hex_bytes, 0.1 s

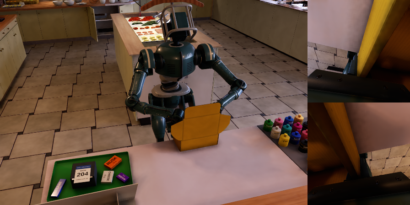R 109 1004 1312, -9 95 31, -97 0 -25, 10. L 343 1010 1368, -7 96 26, -97 0 -25, 9. Base. Camera 1790, -1 50 87, 100 2 0

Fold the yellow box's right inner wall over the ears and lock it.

813803847800800800EC4800800800800800800FFF800800800
